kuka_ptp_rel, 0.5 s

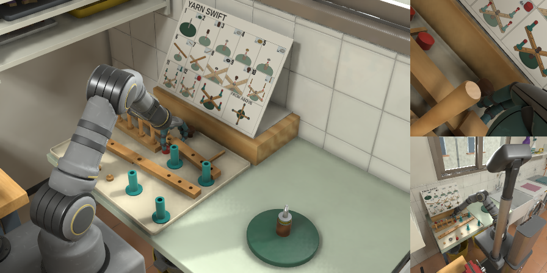R joints -12 40 19 99 -77 27 91, 542 206 32, 0 0 -100, 100 -2 0, 62, tips 13 2 104, 18 86 105, 3 66 105. Torso joints 580. Base. Camera -265 -717 991, 57 56 -61, 70 -72 0

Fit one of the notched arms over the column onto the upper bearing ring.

GRIP(57.2)
SET_middle({middle_x 0.0, middle_y -7.9, middle_z 0.1})
